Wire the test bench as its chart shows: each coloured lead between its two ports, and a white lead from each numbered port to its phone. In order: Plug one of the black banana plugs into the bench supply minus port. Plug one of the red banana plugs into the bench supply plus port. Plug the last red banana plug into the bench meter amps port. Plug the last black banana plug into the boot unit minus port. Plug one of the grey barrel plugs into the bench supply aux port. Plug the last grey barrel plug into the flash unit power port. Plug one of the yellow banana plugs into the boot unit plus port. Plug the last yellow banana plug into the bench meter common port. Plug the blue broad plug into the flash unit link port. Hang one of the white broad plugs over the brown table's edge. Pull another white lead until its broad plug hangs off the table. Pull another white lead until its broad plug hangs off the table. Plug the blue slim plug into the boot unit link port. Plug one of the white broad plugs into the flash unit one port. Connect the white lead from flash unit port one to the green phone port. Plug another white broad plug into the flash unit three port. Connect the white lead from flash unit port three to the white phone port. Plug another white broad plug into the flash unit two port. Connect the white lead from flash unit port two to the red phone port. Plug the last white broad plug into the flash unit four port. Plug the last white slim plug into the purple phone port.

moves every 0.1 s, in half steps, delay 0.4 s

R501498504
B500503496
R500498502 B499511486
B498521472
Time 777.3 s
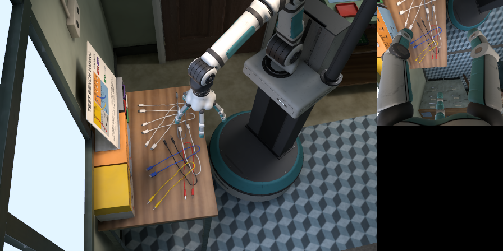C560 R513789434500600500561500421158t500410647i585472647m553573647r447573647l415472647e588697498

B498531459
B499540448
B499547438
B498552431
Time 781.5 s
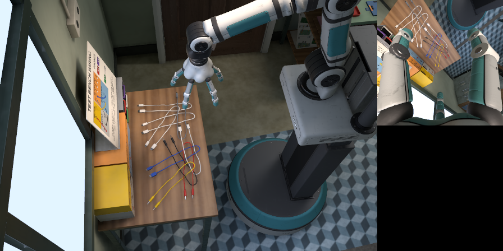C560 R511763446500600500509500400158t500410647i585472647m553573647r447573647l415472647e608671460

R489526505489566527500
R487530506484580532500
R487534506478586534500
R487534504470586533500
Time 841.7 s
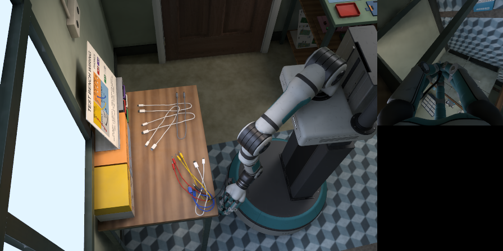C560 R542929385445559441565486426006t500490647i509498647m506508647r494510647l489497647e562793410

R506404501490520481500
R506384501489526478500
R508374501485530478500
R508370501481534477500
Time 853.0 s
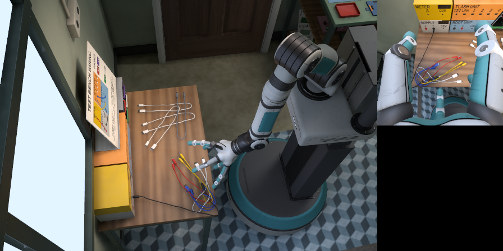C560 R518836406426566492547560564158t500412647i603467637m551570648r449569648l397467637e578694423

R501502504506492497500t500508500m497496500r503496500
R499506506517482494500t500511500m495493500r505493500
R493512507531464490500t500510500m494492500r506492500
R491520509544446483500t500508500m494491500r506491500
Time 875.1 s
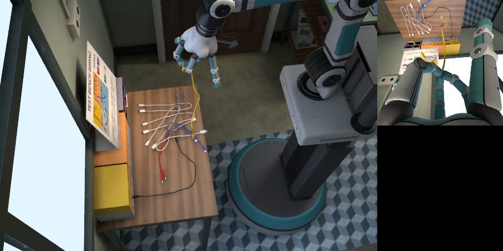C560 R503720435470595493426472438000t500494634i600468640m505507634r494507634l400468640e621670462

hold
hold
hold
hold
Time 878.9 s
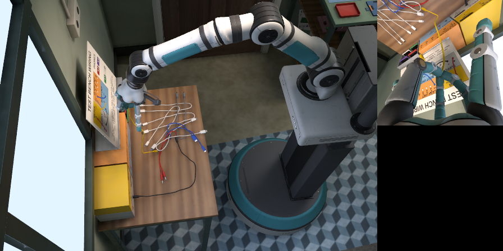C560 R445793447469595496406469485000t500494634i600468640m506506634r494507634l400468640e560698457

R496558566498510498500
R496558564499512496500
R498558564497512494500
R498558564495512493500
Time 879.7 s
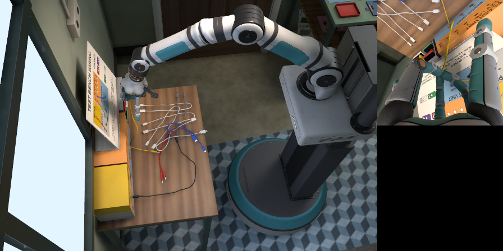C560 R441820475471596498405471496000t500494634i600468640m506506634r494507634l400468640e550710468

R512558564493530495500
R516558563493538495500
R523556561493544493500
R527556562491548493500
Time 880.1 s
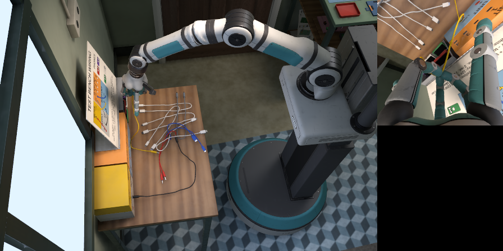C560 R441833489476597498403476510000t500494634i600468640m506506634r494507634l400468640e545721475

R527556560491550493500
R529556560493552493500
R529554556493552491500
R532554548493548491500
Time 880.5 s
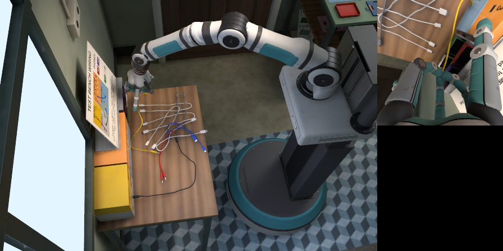C560 R446848504481598498412484544000t500494634i600468640m506506634r494507634l400468640e542733484

R535552539497544490500
R537548529499542488500
R534548520499538488500
R530550516499532492500
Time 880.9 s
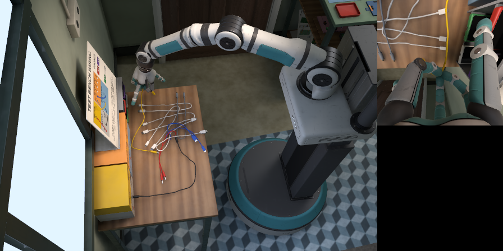C560 R451859515487599498431492572000t500494634i600468640m506506634r495507634l400468640e542741489

R519550508500524496500
R506544503500516502500
R494540497501508506500
R488538497501502508500
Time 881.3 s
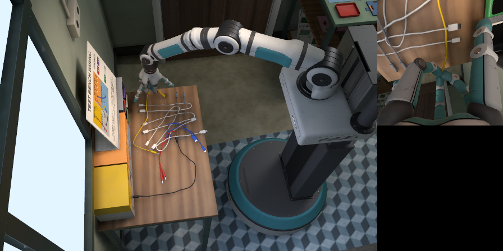C560 R458871522495600500456498590000t500494634i600468640m506506634r495507634l400468640e542751492

R487538492501500510500
R487538492501500512500
R487532494501500510500
R491526495501500508500l503500502
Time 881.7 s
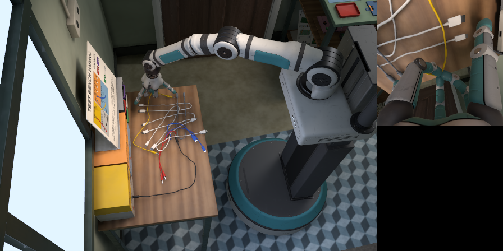C560 R458881522493600501465497594000t500494633i600468640m506506634r495507634l400468640e542759493

R494518497501500508500t500513489m491490489r509488489
Rt500514488r509487488
Rt500515487m490489488
hold
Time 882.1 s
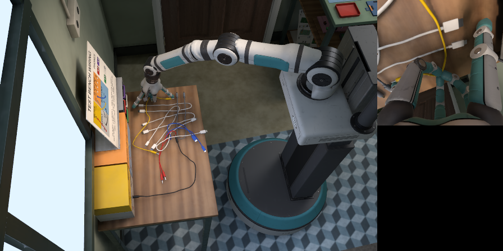C560 R455888521487599501466495594000t500494633i600468640m506506634r495507634l395467636e542768492

hold
hold
R502498500500500500500
hold
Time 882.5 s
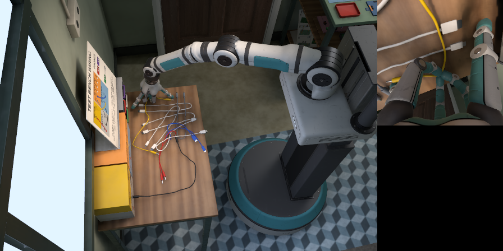C560 R454889521487599502466494594000t500494633i600468640m506506634r495507634l394467635e542769492

hold
hold
hold
hold
R502498500500500500500
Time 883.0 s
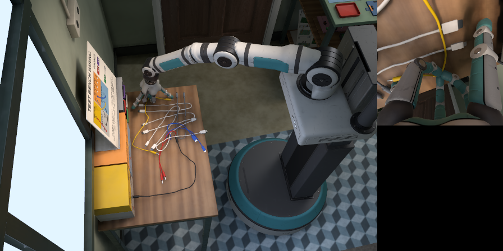C560 R454889521489599502465495594000t500494633i600468640m506506634r495507634l396467637e542770492

hold
hold
hold
R502498500500500500500
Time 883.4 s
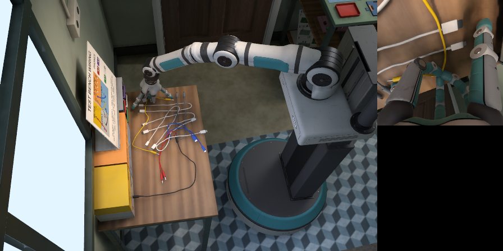C560 R454888521488599502465494594000t500494633i600468640m506506634r495507634l396467637e542769492

hold
R502498498
hold
hold
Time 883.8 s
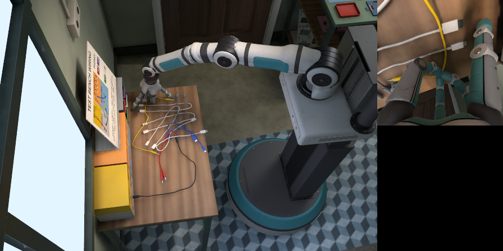C560 R455888521489599502465495594000t500494633i600468640m506506634r495507634l397467638e542770492

hold
Rt500513488m491490489r509488488
Rt500504493i504499497m496497493r504495493l497499498
Rt500491498i508497494m504507499r497505497l492497493
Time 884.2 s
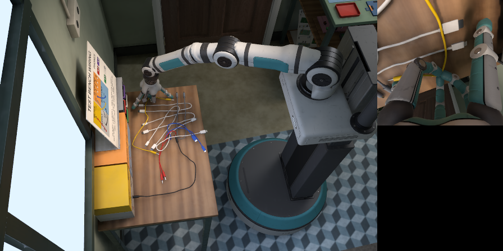C560 R455888521490599502465495594000t500494633i600468640m506506634r495507634l398467639e542770492

Rt500485500m507512501r493509499l492497493
Rt500485501m507512501r492511500
Rr494507501l494498495
Rt500497500i504499497m502503499
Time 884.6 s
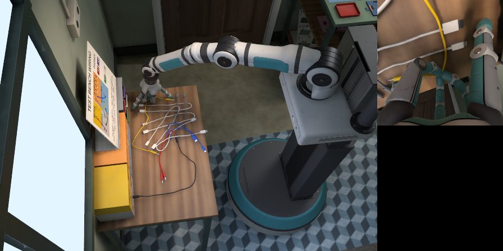C560 R455888521490599502465495594000t500494633i600468640m506506634r495507634l398467639e542770492

Ri504499497r500501500
Rt500501500i504499497l496499496
Ri504499496
Ri504499496
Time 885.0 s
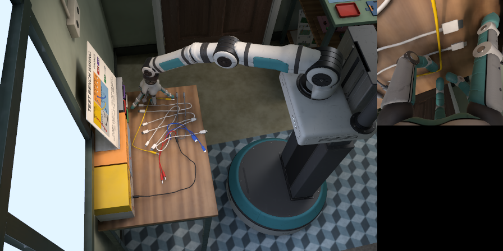C560 R455888521489599502465495594026t500478632i606465635m513517633r488517632l393465635e542770492

Rm499500500l496499496
Rl498499498
hold
Rl496499496
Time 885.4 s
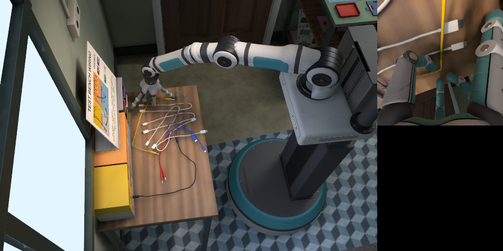C560 R455888521489599502465495594027t500478632i610464632m513518632r488518632l390464632e542770492

Rl496499496
hold
hold
R502492500499500508500
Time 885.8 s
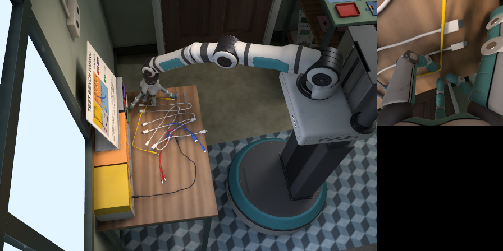C560 R455888521489599502465495594027t500479632i613464629m512518632r488518632l390464632e542770492

R502484500499502510500
R504458497499504506500
R507430491500504502500t500499500m501501500r499500500
R515422478500510504500t500495500m503503500r497503500
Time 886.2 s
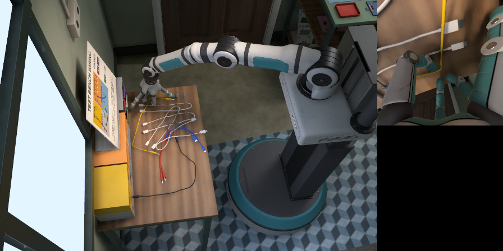C560 R455888521489599501465495594027t500479632i613464629m512518632r488518632l389464631e542770492

R529438461499520506500t500492500m505506500r495506500
R539452448501528510500t500490501m506508501r494509501
R544458441500532514500t500489506m507510506r493510506
R551460434498534518500t500490508m507510509r493510509
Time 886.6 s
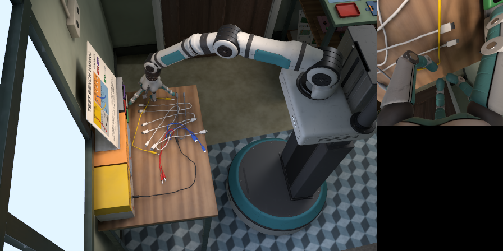C560 R455878520484599502469493595028t500478632i613464629m512518632r487518632l389464631e541756492

R555458428496534520500t500490511m507509512r493509512
R558456423493534525500t500491508m505507507r495507507
R562454419488536529500t500490505m507509505r493509505
R559458429487534527500t500490502m507510502r493510502
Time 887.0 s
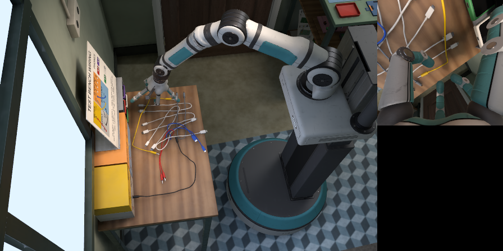C560 R463868509475597506490492599051t500466636i613464629m519527635r481527635l389464631e543733487

R550464440485526524500t500489501m508511502r492511502
R543470443485522524500t500488500m508510501r492510501
R548466437483524526500t500486500m507510500r493510500
R558458425476526531500t500487500m507510500r493510500
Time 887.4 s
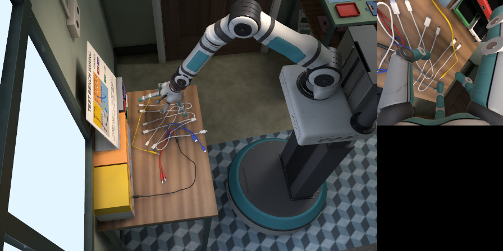C560 R477857491457590509521501598080t500452646i613464629m528539646r472539646l389464631e551710476

R565452415468526534500t500487500m507510500r493510500
R567450414461526535500t500488500m507510500r493510500
R562452419460522533500t500488500m507510500r493509500
R558458427460516529500m507510500r493509500
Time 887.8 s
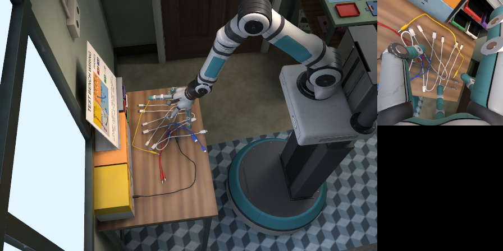C560 R487849476440580506537521591110t500437646i613464629m537551647r463551647l389464631e557702469

R546468441465510522500t500491501m507509500r493509500
R529478461476506515500t500488500m507509500r493510500
R516488482487502508500t500492501m505507500
Rt500495500r497504500
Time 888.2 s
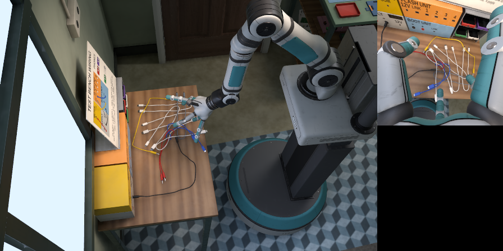C560 R499839460425566498542551575136t500424646i613464629m544561647r456561647l389464631e560697463

R504498500t500498500
hold
hold
hold
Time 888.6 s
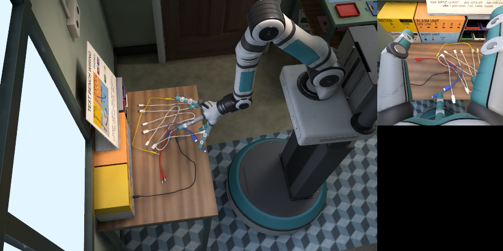C560 R505835452419558492540566564158t500412647i613464629m553572647r448572647l389464631e561697458

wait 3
R495502495508492497500t500503500m498497500r502497500l498499498
R485508488519482492500t500507500m496494500r504494500
R475516475536468486500t500510500m494492500r506492500
R464522463551452480500t500511500m494492500r506492500
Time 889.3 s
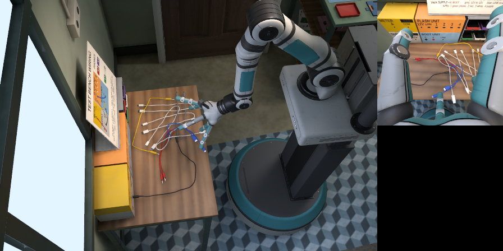C560 R505835452419558491540566564158t500410647i613464629m553573647r447573647l389464631e561697458

R455526456559438477500t500509500m494492500r506492500
R451528454562430475500t500506499m494492499r506491499
R452530452558426473500t500505499m494492499r506491499
R453528454552428474500t500505500m494491500r506491500
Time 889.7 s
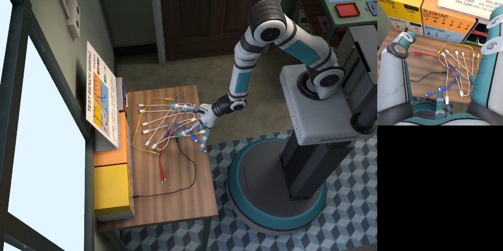C560 R501838448425566490530548582147t500419647i613464629m548566647r452566647l388464630e561696457

R466520468537444480500t500507500m494491500r506492500
R480512479522464487500t500508500m493491500r507491500
R488508486515474492500t500508500m493491500r507491500
R488506486513476492500t500508500m493491500r507490500
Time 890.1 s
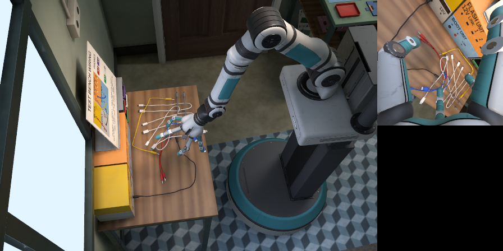C560 R489846436448584489479499598122t500428646i613464629m540555646r460554646l388463630e560699450

R486508486513476492500t500508500m493490500r507490500
R486508486513476492500t500508500m493490498r507490498
R484510484513470490500t500508500m493490494r507491494
R473518472520452484500t500509500m493491491r507491491
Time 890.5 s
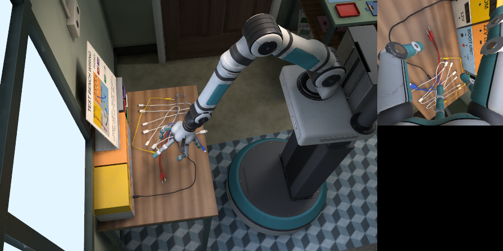C560 R485849432457590490455488589098t500438647i613464629m532544647r468544646l388463630e558702448

R461526459525432479500t500510500m494491489r506492489
R453530454525422475500t500511496m494492491r506492491
R451530454524418473500t500512493m494492495r506492495
R455532456519420474500t500511490m497497498r503496498
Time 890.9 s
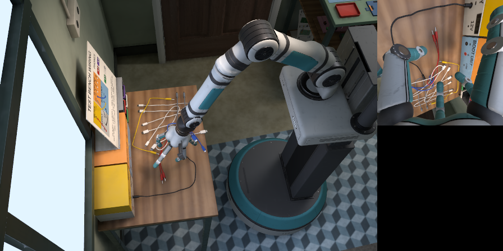C560 R482852428466594492438484576075t500446647i613464629m524534643r475533643l388463630e556705446

R461536461513428477500t500510489m498497499r502497499
R471546470508444483500t500510493m498497500r502498500
R482556482503464490500t500508497m500499500r501499500
R491564491500482496500t500502501i497501503m497495497r504495497l501500501
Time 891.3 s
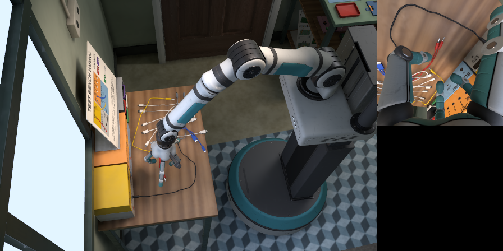C560 R471860417491600497402491518047t500462640i613464629m517523633r483523633l388463630e546725439

R498568498t500496501i500499500m499499500r501499500l499500499
R502558502t500499499i500499500
R502540502500500502500t500504498i501500499
R502520502
